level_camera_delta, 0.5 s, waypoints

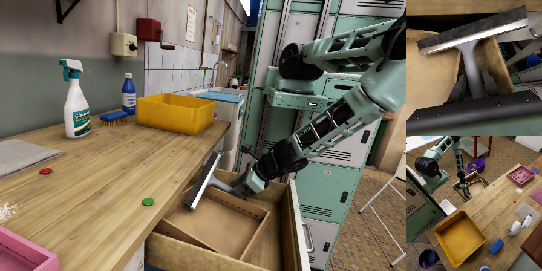R 136 383 627, -53 75 39, 32 -25 92, 38. Camera 1183, 3 32 95, 100 -10 0

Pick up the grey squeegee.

R499515505500500500500
